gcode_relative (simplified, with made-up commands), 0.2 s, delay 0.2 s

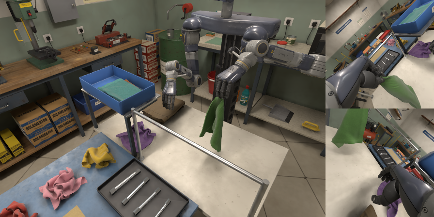R 453 -42 184, 15 10 -98, 80 57 18, 56, tips 15 11 124, 21 82 125, 4 82 125, -13 83 122, -28 85 109. L 465 259 388, 20 -6 -98, -94 28 -21, 0, tips 15 -40 125, 22 -50 126, 4 -49 126, -12 -47 122, -28 -49 109. Base. Camera 1137 610 845, -55 -59 -58, -71 70 -5

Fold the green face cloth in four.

T1 G91 G1 X0.0 Y0.0 Z0.0 A0.0 B0.0 C0.0 S55.8
